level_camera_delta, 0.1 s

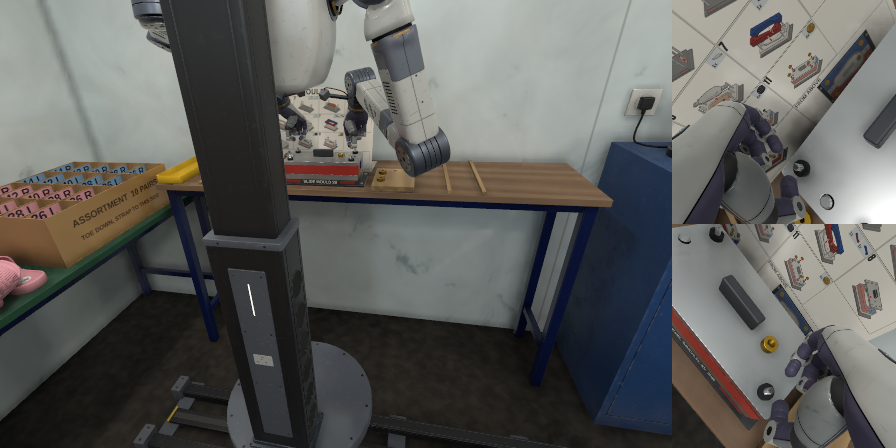R 37 293 1107, 2 99 -13, -14 13 98, 15, tips 17 26 106, 17 68 107, 7 44 74, -10 41 65, -21 40 58. L -154 292 1236, -7 99 -12, -53 -14 -84, 15, tips 18 -26 106, 17 -68 107, 6 -43 74, -10 -41 65, -21 -40 58. Base. Camera 1234, -2 45 89, 100 5 0

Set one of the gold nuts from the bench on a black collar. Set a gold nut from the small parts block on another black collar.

R500490500500500500501t500500500m500500500r500499501l501500501 L500490500500500500501t500500500i500500500m500500500r500501500l500501501 B500500500
